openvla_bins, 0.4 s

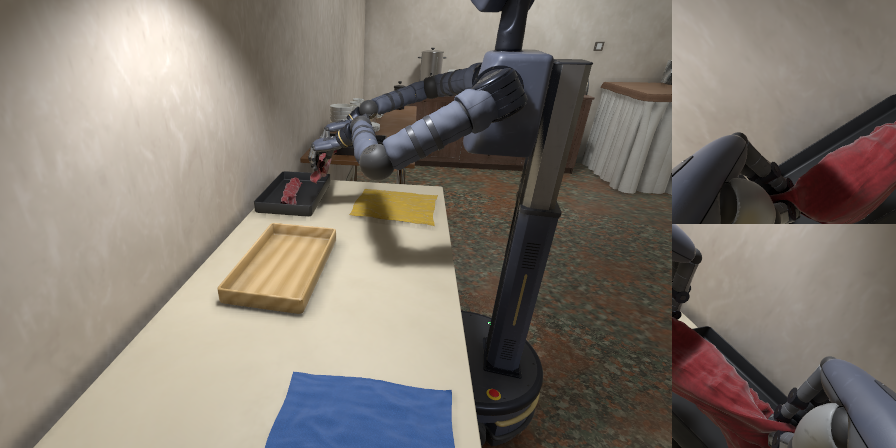R -31 -297 1584, -31 88 35, -95 -26 -19, 0, tips 13 35 125, 21 47 125, 3 48 126, -12 47 121, -28 90 109. L -66 -212 1427, -28 78 56, 94 35 -2, 0, tips 15 -38 125, 21 -51 126, 4 -49 126, -13 -47 121, -28 -49 109. Base. Camera 1409, -1 -90 -44

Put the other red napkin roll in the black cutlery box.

115 133 146 128 126 131 0 128 128 128 128 128 128 128 128 128 128 128 128 128 128 128 117 135 145 128 125 132 0 128 128 128 128 128 128 128 128 128 128 128 128 128 128 128 128 128 128
